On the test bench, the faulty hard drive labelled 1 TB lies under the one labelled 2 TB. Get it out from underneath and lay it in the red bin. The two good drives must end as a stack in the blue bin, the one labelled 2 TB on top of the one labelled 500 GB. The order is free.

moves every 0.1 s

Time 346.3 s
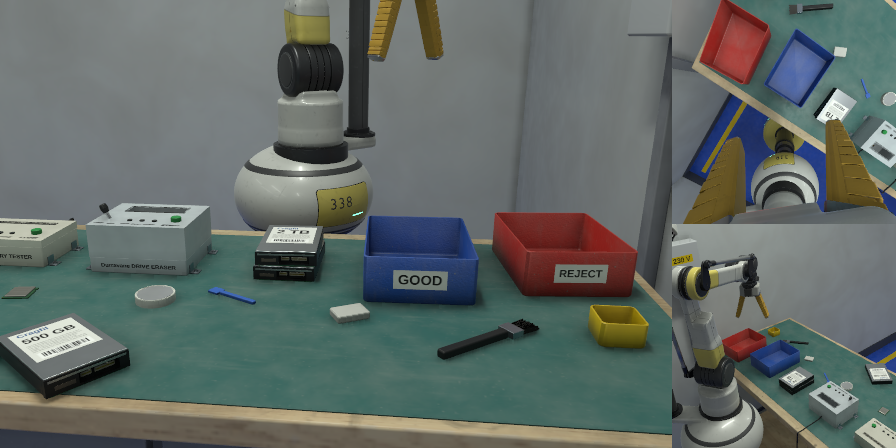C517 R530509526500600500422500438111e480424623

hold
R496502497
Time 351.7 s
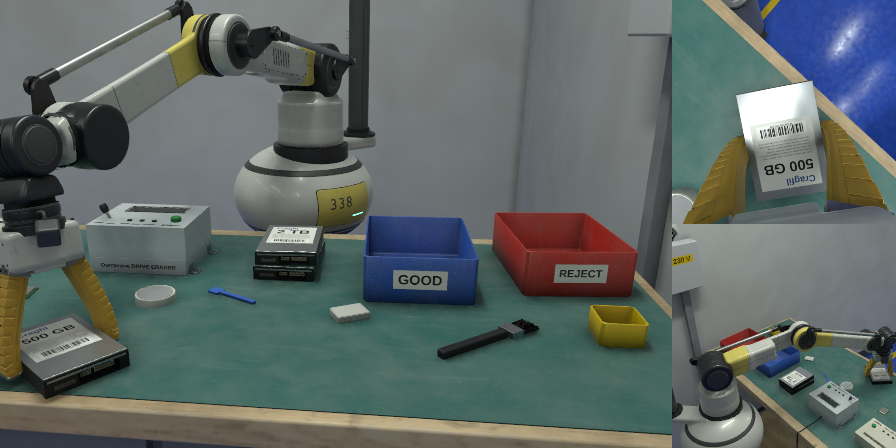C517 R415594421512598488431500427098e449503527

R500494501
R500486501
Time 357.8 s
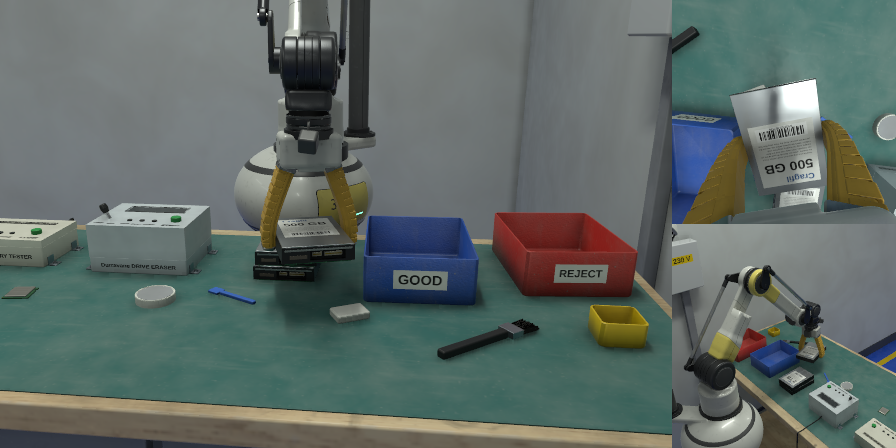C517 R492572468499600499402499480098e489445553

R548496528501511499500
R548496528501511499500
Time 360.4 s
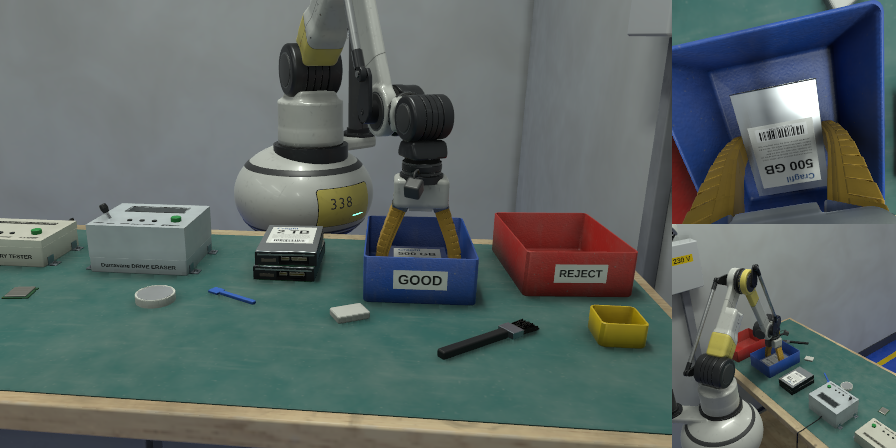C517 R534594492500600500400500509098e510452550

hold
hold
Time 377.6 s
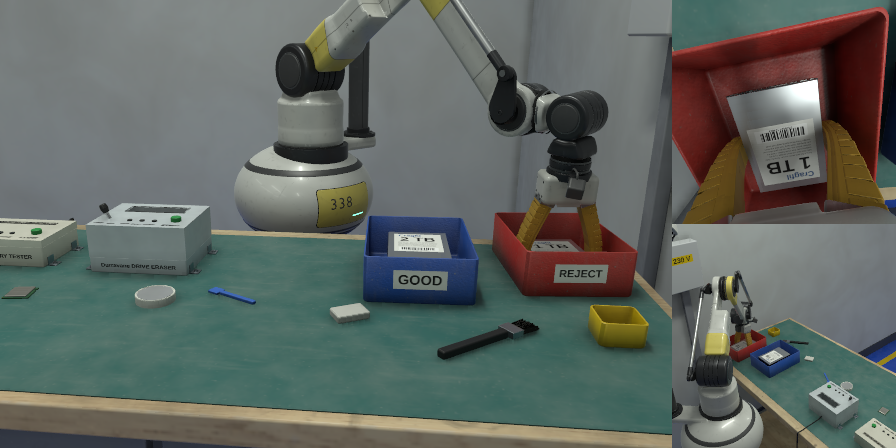C517 R594593498501600509400500502098e537465555

R500504500
hold
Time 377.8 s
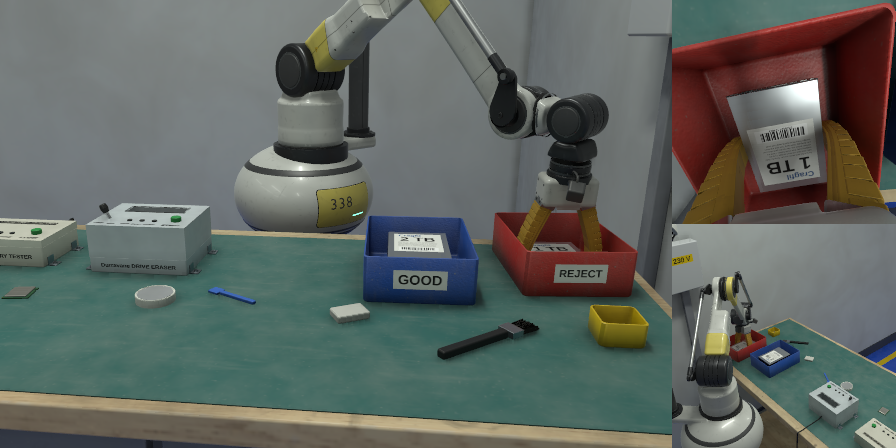C517 R594594498500600509400500502098e538466554

hold
R500500501500500500510
hold
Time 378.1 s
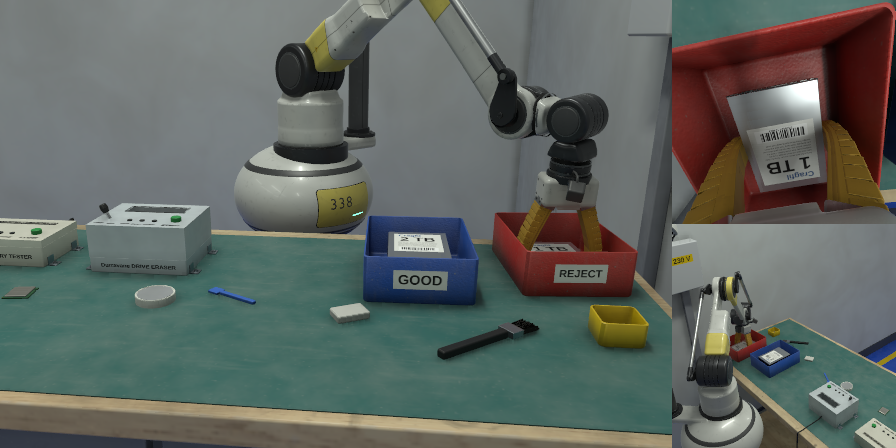C517 R594594498500600509400500502098e538466554

hold
hold
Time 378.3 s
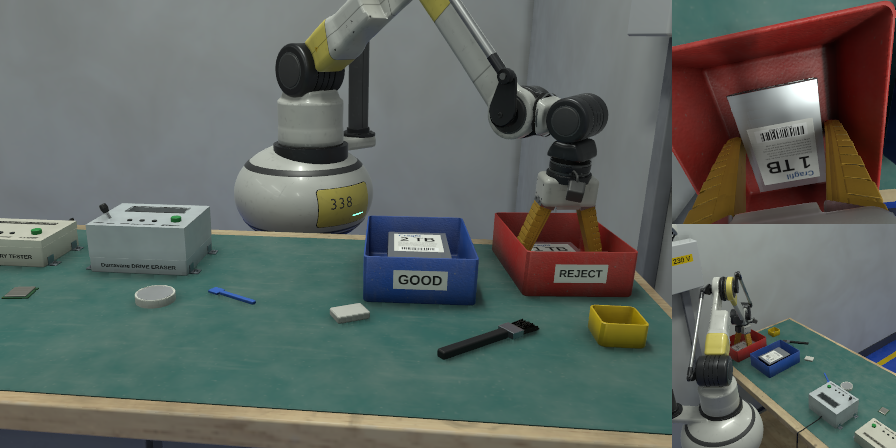C517 R594594499500600509400500502111e538466554

hold
hold
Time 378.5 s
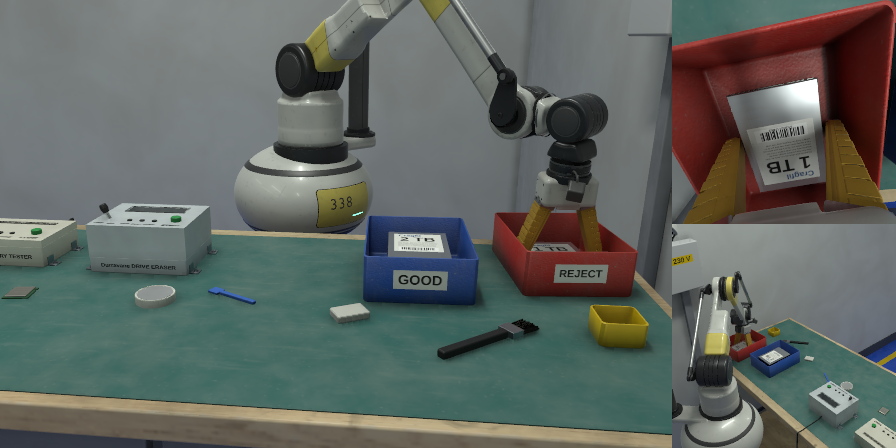C517 R594594499500600509400500502111e538466554

R500495499
R500485499
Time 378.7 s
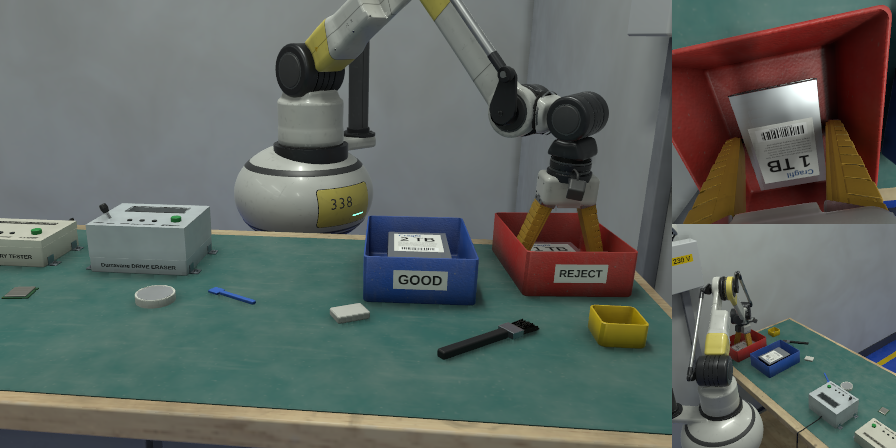C517 R594592498500600509400500502111e538465555

R500471500
R500457501
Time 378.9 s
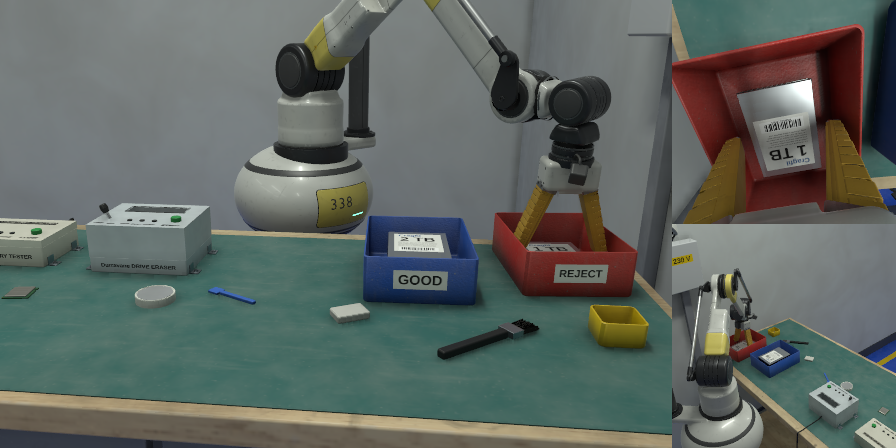C517 R594585498500600509400500502111e536462556

R497450503
R492448508
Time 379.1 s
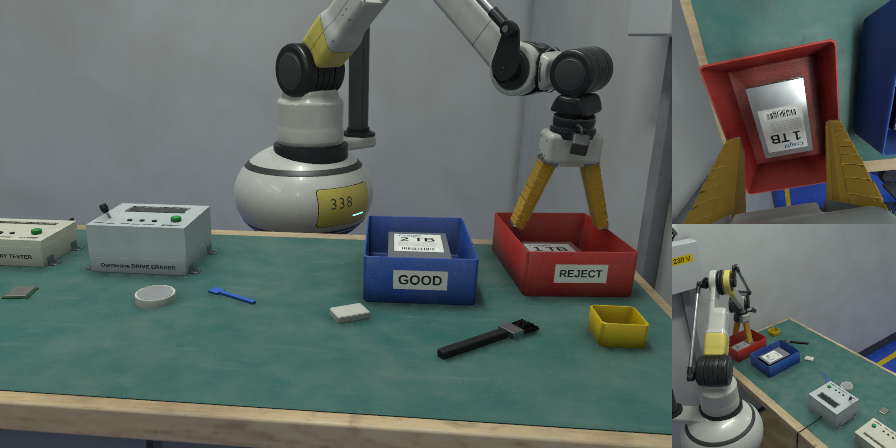C517 R593573499500600509400500502111e533455560

R484454516
R476466526
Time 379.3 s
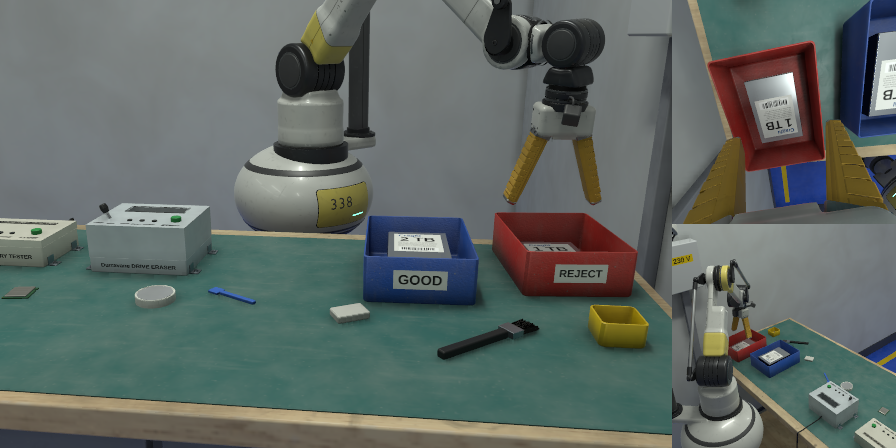C517 R589564503500600509400500502111e528448565

R475479527
R480487521
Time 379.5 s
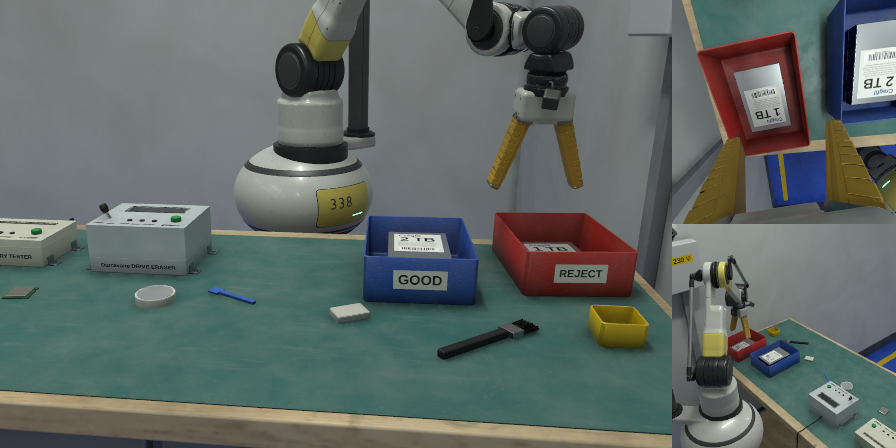C517 R584560509501600509400501502111e523442571

R489493511
R495497505
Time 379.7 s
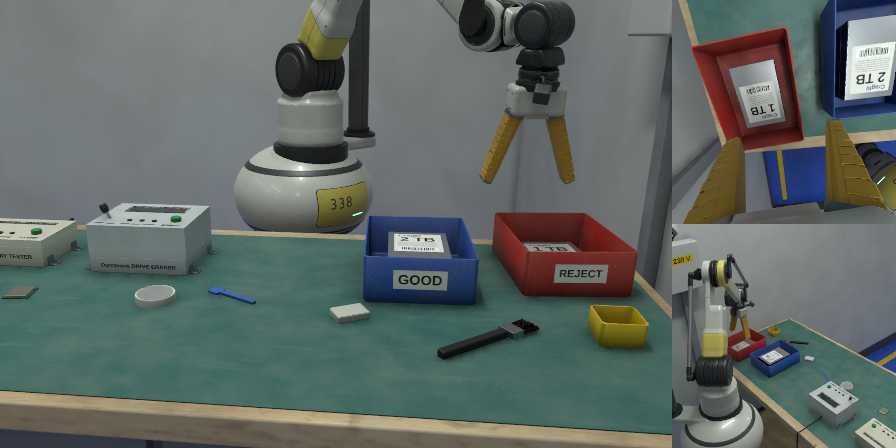C517 R582559511501600509400501502111e521440573

R499500501
hold
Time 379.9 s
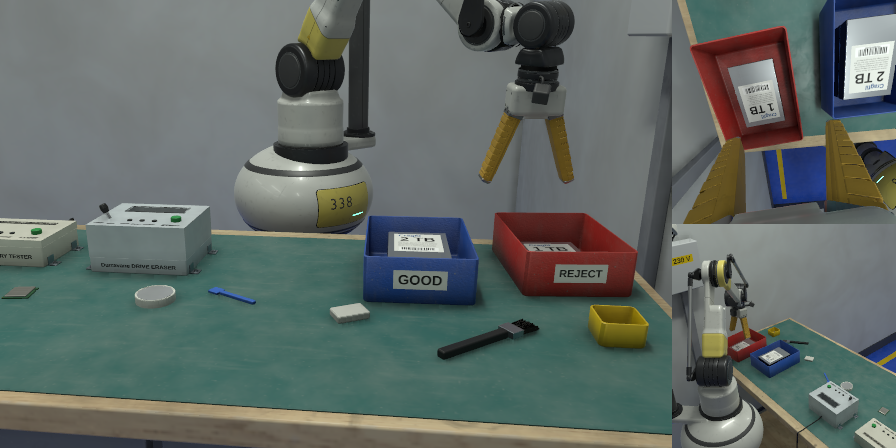C517 R582559511500600509400500502111e520439574

hold
hold
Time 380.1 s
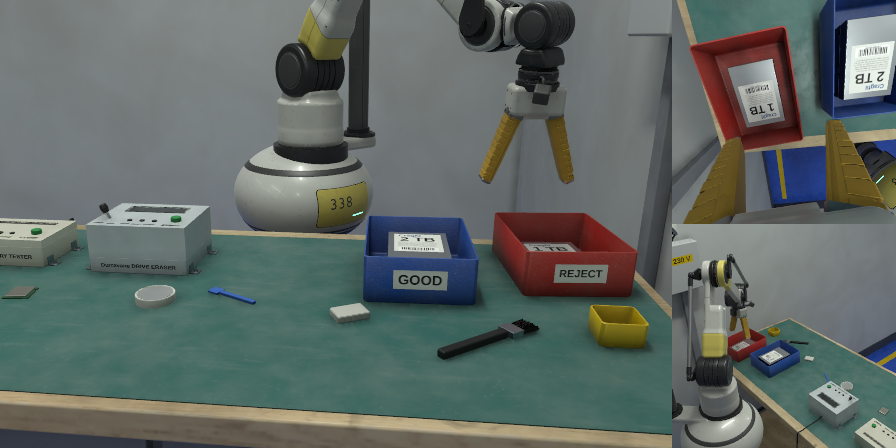C517 R582559511500600509400500502111e520440573

hold
hold
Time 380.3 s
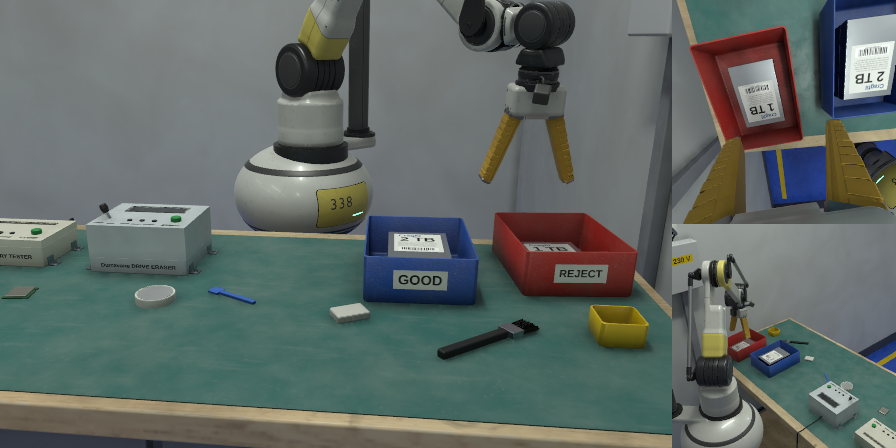C517 R582559511500600509400500502111e521440573

hold
hold
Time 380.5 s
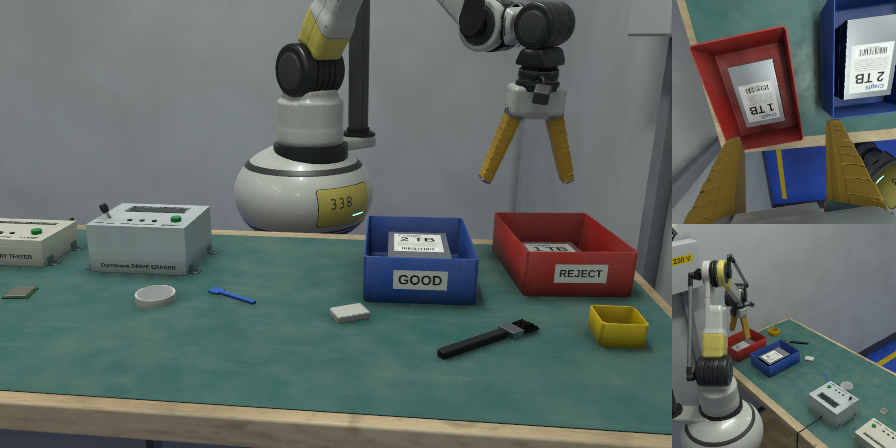C517 R582559511500600509400500502111e520440573

hold
hold
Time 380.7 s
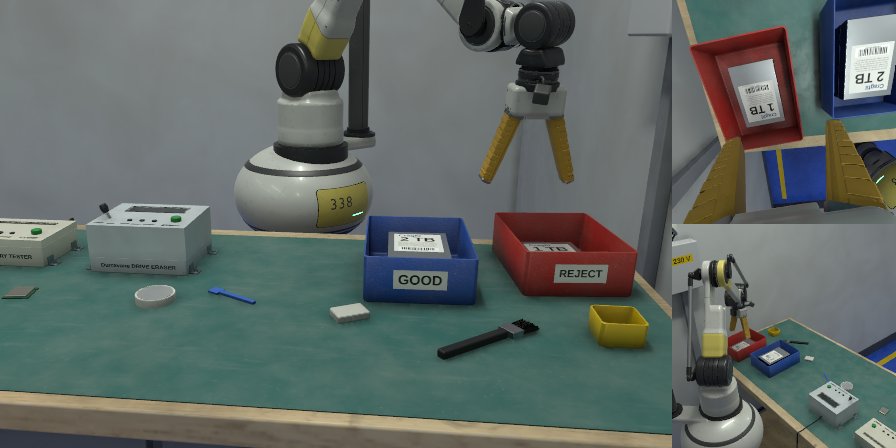C517 R582559511500600509400500502111e521440573

done
